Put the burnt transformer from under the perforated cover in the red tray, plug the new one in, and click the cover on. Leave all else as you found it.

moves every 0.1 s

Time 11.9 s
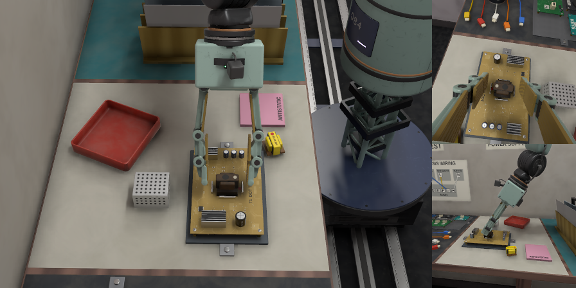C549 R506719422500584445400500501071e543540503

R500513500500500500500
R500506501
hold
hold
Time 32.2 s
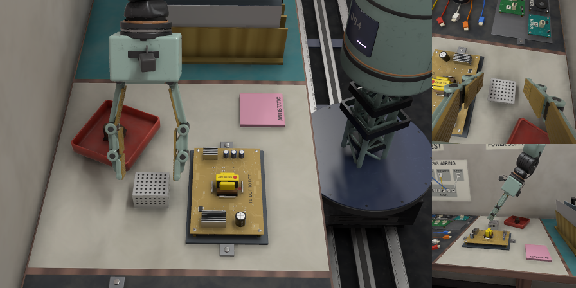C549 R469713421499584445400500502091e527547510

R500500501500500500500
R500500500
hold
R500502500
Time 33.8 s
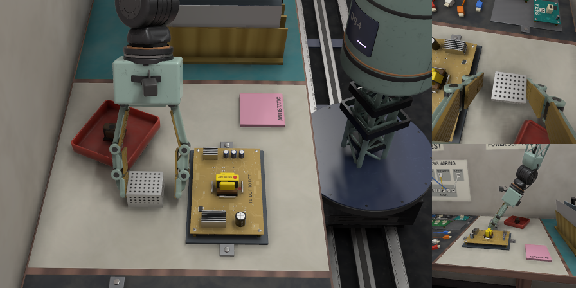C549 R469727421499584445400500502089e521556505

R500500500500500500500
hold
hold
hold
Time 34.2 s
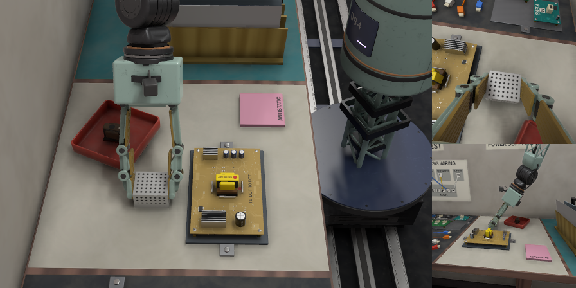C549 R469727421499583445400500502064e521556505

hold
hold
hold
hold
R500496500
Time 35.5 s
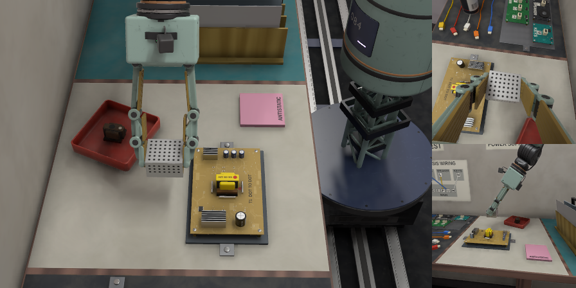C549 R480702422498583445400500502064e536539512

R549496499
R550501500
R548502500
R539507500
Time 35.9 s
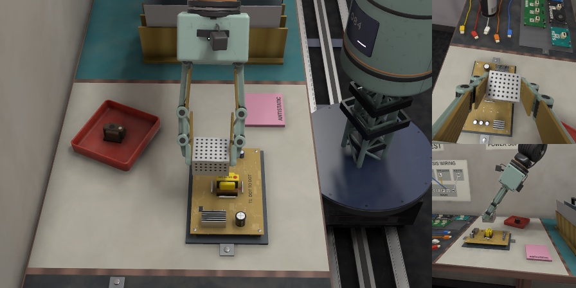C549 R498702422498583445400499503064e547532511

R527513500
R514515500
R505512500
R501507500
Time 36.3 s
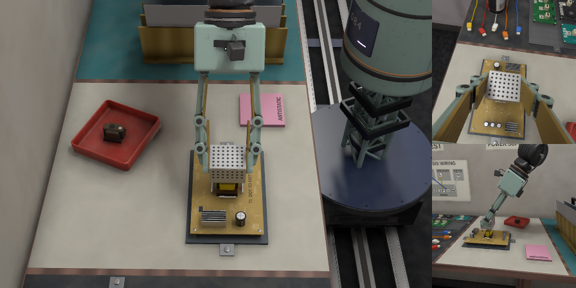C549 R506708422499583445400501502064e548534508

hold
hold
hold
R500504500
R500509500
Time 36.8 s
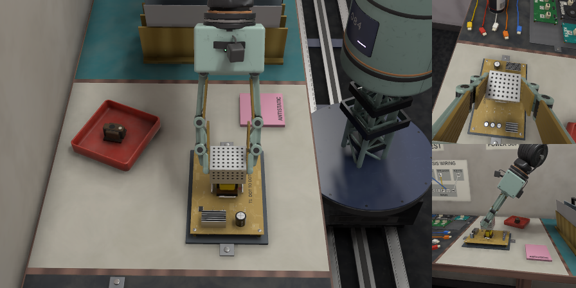C549 R506708422500583445400501502064e547534508

R499516500
R500520500
R500520500500500501500
R500516500
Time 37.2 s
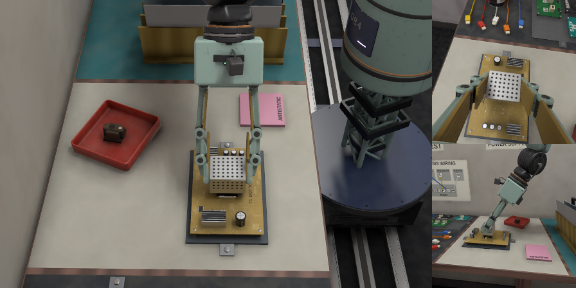C549 R506716422500583445400500501064e543539504

R500511500
R500508500
R500507500
R500505501
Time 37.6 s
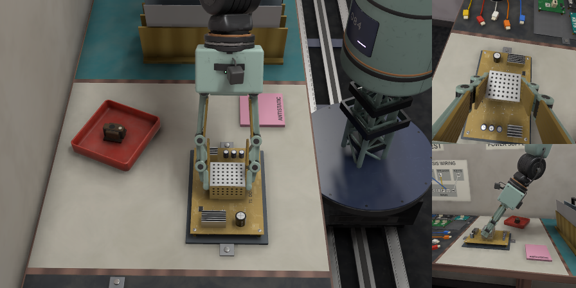C549 R506720422499584445400500501064e541542502

R500503500
hold
hold
R500505500
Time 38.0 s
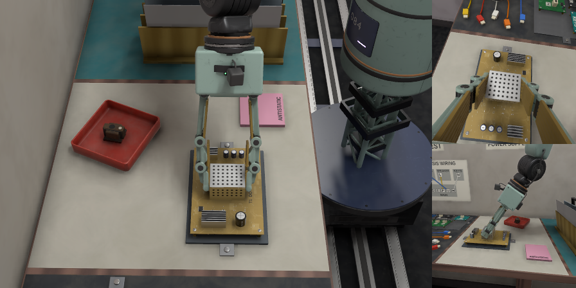C549 R506721422499583445400500501064e541542501

R500509500
R500512500
R500515500
hold
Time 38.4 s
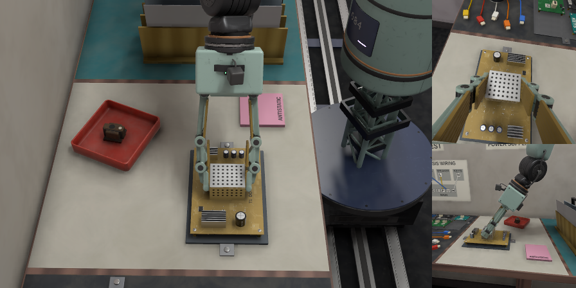C549 R506721422499582443400500501064e540543501

R500515500
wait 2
R500510500
R500505500
R500502500
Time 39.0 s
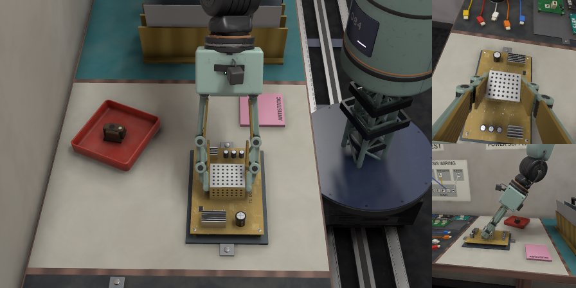C549 R506721422499582443400500501064e540543501

R500499500
R500498500
hold
hold
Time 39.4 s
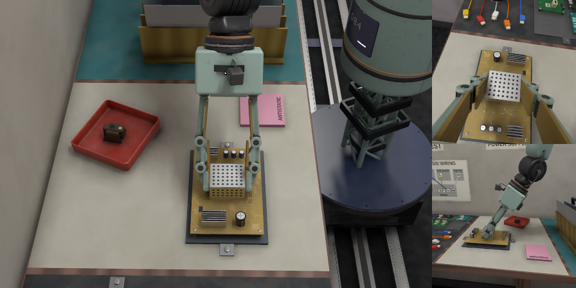C549 R506721422499583444400500501064e540543501

R500499500501500500525
hold
hold
hold
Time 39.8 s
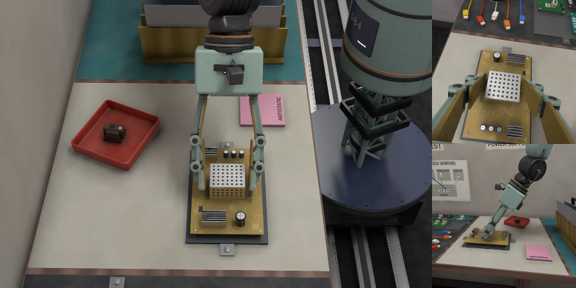C549 R506721422499583444400500501088e540542502

R500500500501500500500
hold
R500498500
R500494500
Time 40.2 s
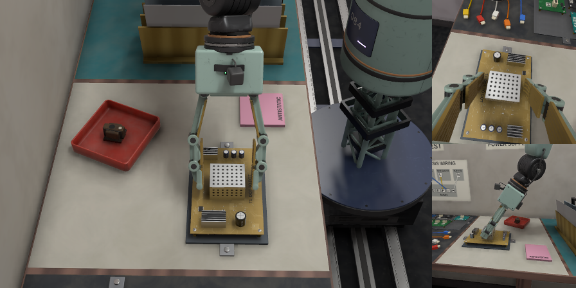C549 R506720422499583445400500501089e541542502

R500486500
R500477500
R500469503
R500463508
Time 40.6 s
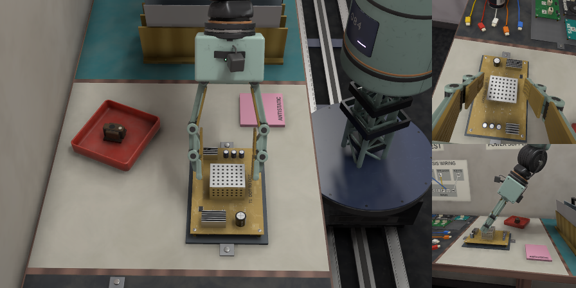C549 R506711422499583445400500501089e546536506

R500464512
R501469515
R501478514
R500486510
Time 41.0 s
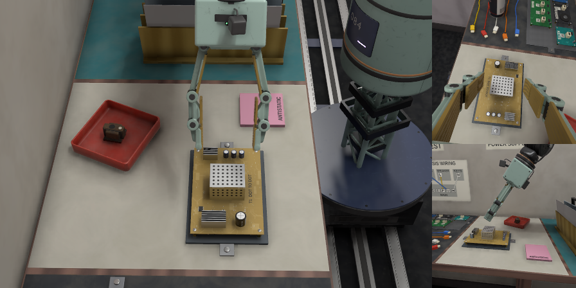C549 R506697428499583445400500502089e553527516

R500494505
R500498502
hold
hold
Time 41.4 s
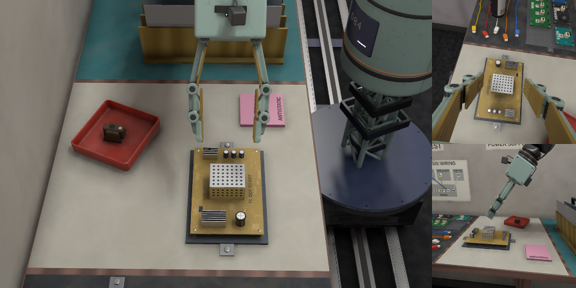C549 R506696429499583445400500501089e554526518

hold
hold
hold
hold
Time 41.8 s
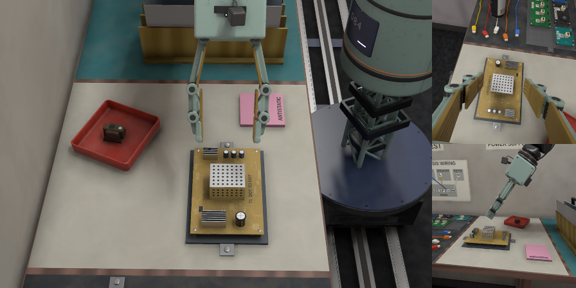C549 R506696429499583445400500501089e554526518

hold
hold
hold
hold
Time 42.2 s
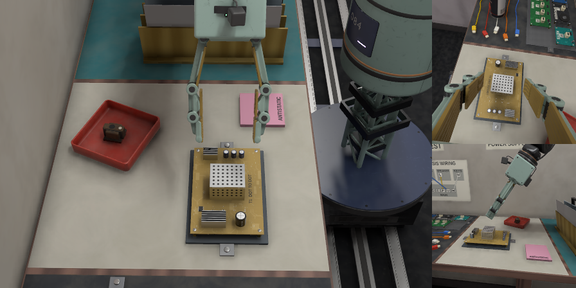C549 R506696429499583445400500501089e554526518

done
